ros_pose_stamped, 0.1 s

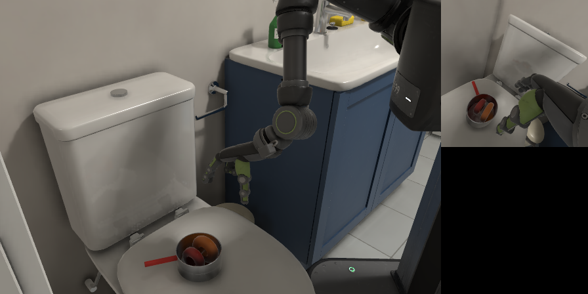R 451 1 200, 21 21 -96, 80 -59 5, 83, tips 16 -2 114, 26 100 109, 7 102 115, -12 46 63, -26 44 58. Camera 434 637 674, 4 -86 -50, -100 -4 -1
pose: {position: {x: 0.4510, y: 0.0007, z: 0.2001}, orientation: {x: -0.882, y: -0.448, z: -0.142, w: 0.046}}
gripper: {position: 0.0835}
thumb: {thumb_x: 0.0164, thumb_y: -0.0021, thumb_z: 0.1136}
index: {index_x: 0.0257, index_y: 0.1003, index_z: 0.1095}
middle: {middle_x: 0.0065, middle_y: 0.1023, middle_z: 0.1146}
ring: {ring_x: -0.0119, ring_y: 0.0463, ring_z: 0.0635}
little: {little_x: -0.0260, little_y: 0.0441, little_z: 0.0582}

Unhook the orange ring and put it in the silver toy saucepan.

pose: {position: {x: 0.4412, y: -0.0029, z: 0.2130}, orientation: {x: -0.882, y: -0.448, z: -0.140, w: 0.046}}
gripper: {position: 0.0832}
thumb: {thumb_x: 0.0165, thumb_y: -0.0021, thumb_z: 0.1136}
index: {index_x: 0.0257, index_y: 0.1009, index_z: 0.1095}
middle: {middle_x: 0.0064, middle_y: 0.1025, middle_z: 0.1145}
ring: {ring_x: -0.0119, ring_y: 0.0465, ring_z: 0.0639}
little: {little_x: -0.0259, little_y: 0.0441, little_z: 0.0583}
